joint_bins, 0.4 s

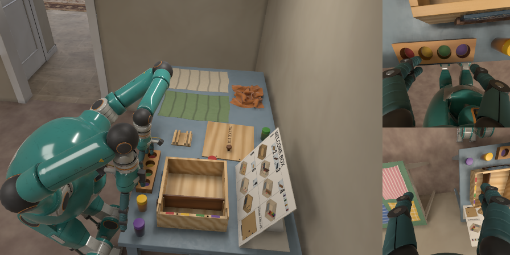R joints 24 145 33 72 140 -116 -68, 407 -336 388, 0 0 -100, 0 100 0, 126, tips 0 -75 146, 12 74 147, -12 74 147. L joints 147 65 -85 136 -61 79 5, 318 87 117, 0 0 -100, -6 -100 0, 95, tips 0 57 146, 12 -55 147, -12 -56 146. Torso joints 328. Base. Camera 617 -838 1090, -9 77 -63, 99 14 4

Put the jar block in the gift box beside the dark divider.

128 128 128 129 128 128 128 255 128 128 128 128 128 128 128 128 128 115 125 110 141 100 110 155 194 128 128 128 128 128 128 128 128 128 128 128 128 128
